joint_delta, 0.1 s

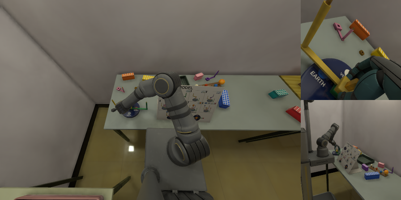R joints -22 51 41 108 -97 56 127, 368 333 51, -1 -2 -100, 100 -3 -1, 26, tips 13 19 104, 18 57 105, 3 57 106. Torso joints 576. Base. Camera 7 161 753, 52 1 -86, 2 -100 0

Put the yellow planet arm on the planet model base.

R501500499502497497498501t500499500i500501500m500501500 B500500500
